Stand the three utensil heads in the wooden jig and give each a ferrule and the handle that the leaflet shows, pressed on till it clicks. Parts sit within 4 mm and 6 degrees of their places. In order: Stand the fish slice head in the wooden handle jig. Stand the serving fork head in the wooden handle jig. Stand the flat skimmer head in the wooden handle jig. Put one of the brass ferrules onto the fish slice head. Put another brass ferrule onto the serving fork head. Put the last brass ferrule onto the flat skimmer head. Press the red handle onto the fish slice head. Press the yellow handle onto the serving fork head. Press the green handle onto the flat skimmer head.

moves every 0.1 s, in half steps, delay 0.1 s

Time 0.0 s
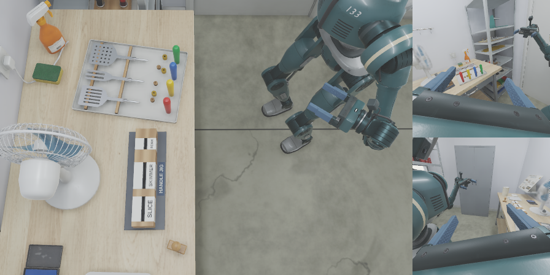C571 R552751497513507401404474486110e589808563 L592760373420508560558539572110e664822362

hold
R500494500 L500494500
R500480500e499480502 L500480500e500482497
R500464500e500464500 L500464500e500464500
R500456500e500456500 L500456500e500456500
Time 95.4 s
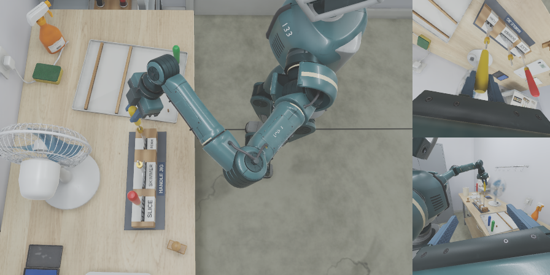C571 R542739500456507410412474541110e609795534 L457753352454587481538500408025e531721307

L500506500
L500512500
L501516498
L501516498
L500516500
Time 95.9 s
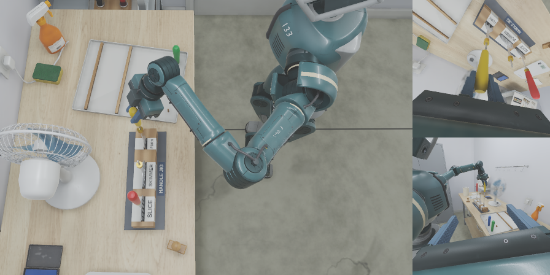C571 R542739500456507410412474541110e609795534 L457755352454587481538500408025e531722306

L499514502
L500508500
hold
hold
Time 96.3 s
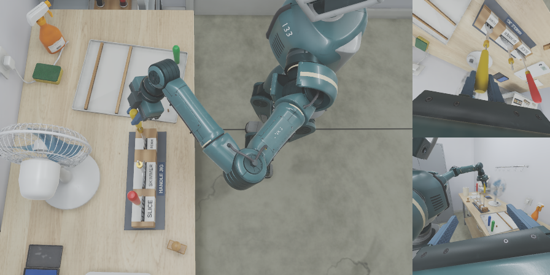C571 R542739500456507410412474541110e609795534 L457758352454587481538500408025e531723306

hold
hold
hold
L500516500
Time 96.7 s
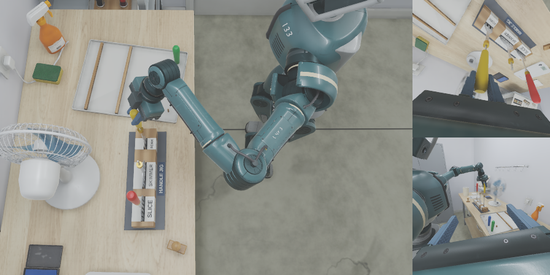C571 R542739500456507410412474541110e609795534 L457758352454587481538500408025e531723306

L500532500
L500536500e502506497
L499530502
L499522502
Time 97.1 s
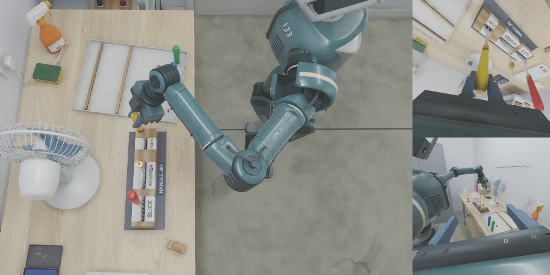C571 R542739500456507410412474541110e609795534 L457764352454587481538500408025e531724305

L500518500
L500518500500500500500
L500524500
hold
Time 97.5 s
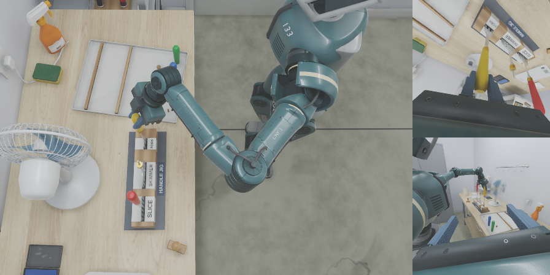C571 R543739500456507410412474541110e609795535 L457766352453586481538500408025e531725305

hold
L498514499
L498504499
L498492499
L500484500
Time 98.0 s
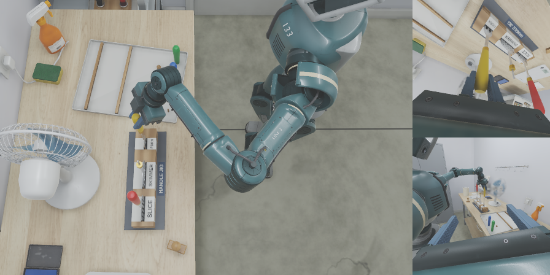C571 R543739500456507410412474541110e609796534 L457766352454586480538500408025e531725305

L502484501
hold
hold
hold
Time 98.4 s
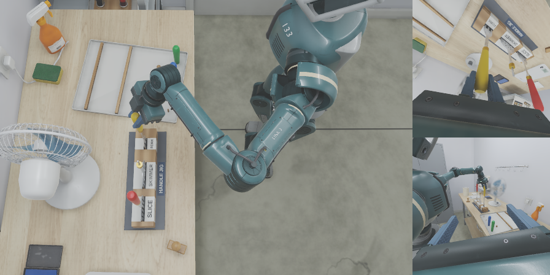C571 R542739500456507410412474541110e609795535 L457764352454586481538500408025e531724305

L500504500
L500510500500500500521
L500510500
hold
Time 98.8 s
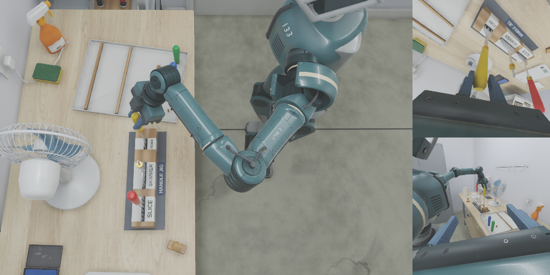C571 R543739500456507410412474541110e609795535 L457765352454586481538500408036e531725305

hold
hold
hold
L519478508
L536458519
